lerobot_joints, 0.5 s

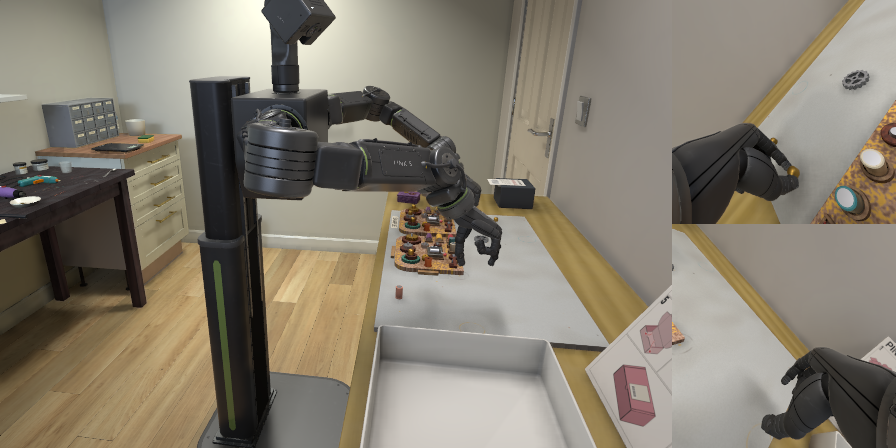R joints 113 75 -121 124 63 -52 50, 483 -276 949, 0 1 -100, 98 18 0, 27, tips 13 12 105, 13 67 105, 6 36 63, -8 34 55, -18 32 50. L joints 98 66 -121 106 59 -35 45, 532 299 859, 0 0 -100, -97 23 0, 1, tips 13 -29 105, 13 -50 106, 6 -37 57, -8 -33 51, -18 -33 46. Torso joints 692. Base. Camera 348 -1101 1314, -15 93 -35, 99 16 0
{"right_j1.pos": 112.8, "right_j2.pos": 74.6, "right_j3.pos": -120.7, "right_j4.pos": 123.9, "right_j5.pos": 62.5, "right_j6.pos": -51.8, "right_j7.pos": 49.6, "right_grip.pos": 34, "right_thumb_x.pos": 13.0, "right_thumb_y.pos": 11.7, "right_thumb_z.pos": 104.5, "right_index_x.pos": 12.7, "right_index_y.pos": 66.5, "right_index_z.pos": 105.2, "right_middle_x.pos": 5.6, "right_middle_y.pos": 36.4, "right_middle_z.pos": 62.6, "right_ring_x.pos": -8.3, "right_ring_y.pos": 33.6, "right_ring_z.pos": 55.5, "right_little_x.pos": -17.7, "right_little_y.pos": 32.5, "right_little_z.pos": 50.3, "left_j1.pos": 97.9, "left_j2.pos": 66.4, "left_j3.pos": -121.3, "left_j4.pos": 106.3, "left_j5.pos": 58.5, "left_j6.pos": -35.0, "left_j7.pos": 44.8, "left_grip.pos": 2, "left_thumb_x.pos": 12.6, "left_thumb_y.pos": -29.3, "left_thumb_z.pos": 104.7, "left_index_x.pos": 13.2, "left_index_y.pos": -49.9, "left_index_z.pos": 105.8, "left_middle_x.pos": 5.6, "left_middle_y.pos": -36.5, "left_middle_z.pos": 57.4, "left_ring_x.pos": -7.9, "left_ring_y.pos": -33.4, "left_ring_z.pos": 51.4, "left_little_x.pos": -17.6, "left_little_y.pos": -32.9, "left_little_z.pos": 46.3, "t1.pos": 691.9, "forward.pos": 0.0, "left.pos": 0.0, "turn_left.pos": 0.0}

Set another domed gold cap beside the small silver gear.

{"right_j1.pos": 112.8, "right_j2.pos": 74.6, "right_j3.pos": -120.7, "right_j4.pos": 123.9, "right_j5.pos": 62.5, "right_j6.pos": -51.8, "right_j7.pos": 49.6, "right_grip.pos": 34, "right_thumb_x.pos": 13.1, "right_thumb_y.pos": 11.3, "right_thumb_z.pos": 104.5, "right_index_x.pos": 12.7, "right_index_y.pos": 66.5, "right_index_z.pos": 105.3, "right_middle_x.pos": 5.6, "right_middle_y.pos": 36.4, "right_middle_z.pos": 62.7, "right_ring_x.pos": -8.3, "right_ring_y.pos": 33.7, "right_ring_z.pos": 55.5, "right_little_x.pos": -17.4, "right_little_y.pos": 32.4, "right_little_z.pos": 50.4, "left_j1.pos": 99.7, "left_j2.pos": 60.1, "left_j3.pos": -116.7, "left_j4.pos": 123.8, "left_j5.pos": 46.1, "left_j6.pos": -56.8, "left_j7.pos": 75.1, "left_grip.pos": 0, "left_thumb_x.pos": 13.9, "left_thumb_y.pos": -37.2, "left_thumb_z.pos": 102.3, "left_index_x.pos": 14.4, "left_index_y.pos": -41.4, "left_index_z.pos": 103.4, "left_middle_x.pos": 5.5, "left_middle_y.pos": -36.4, "left_middle_z.pos": 56.7, "left_ring_x.pos": -8.9, "left_ring_y.pos": -35.0, "left_ring_z.pos": 49.6, "left_little_x.pos": -17.6, "left_little_y.pos": -33.9, "left_little_z.pos": 45.6, "t1.pos": 691.6, "forward.pos": 0.0, "left.pos": 0.0, "turn_left.pos": 0.0}
